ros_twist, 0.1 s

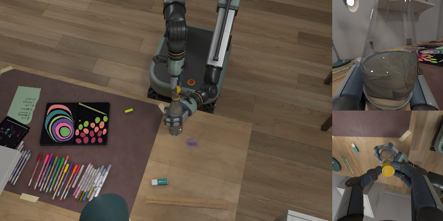R 742 68 243, 23 8 -97, -97 -6 -24, 20, tips 0 -19 144, 12 15 146, -12 20 147. L 817 56 116, 84 -52 15, -49 -85 -19, 0, tips 0 2 140, 12 -3 142, -12 -3 142. Camera 1414 217 1293, -47 -13 -87, -28 96 1

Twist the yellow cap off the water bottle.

right_twist: {linear: {x: -0.025, y: -0.003, z: 0.001}, angular: {x: 0.04, y: 0.12, z: -0.58}}
right_gripper: {position: 0.005}
right_thumb: {thumb_x: 0.000, thumb_y: 0.000, thumb_z: 0.000}
right_index: {index_x: 0.000, index_y: 0.000, index_z: 0.000}
right_middle: {middle_x: 0.000, middle_y: 0.000, middle_z: 0.000}
left_twist: {linear: {x: 0.042, y: 0.017, z: -0.004}, angular: {x: -0.16, y: 0.38, z: -0.01}}
left_gripper: {position: 0.000}
left_thumb: {thumb_x: 0.000, thumb_y: 0.000, thumb_z: 0.000}
left_index: {index_x: 0.000, index_y: 0.000, index_z: 0.000}
left_middle: {middle_x: 0.000, middle_y: 0.000, middle_z: 0.000}
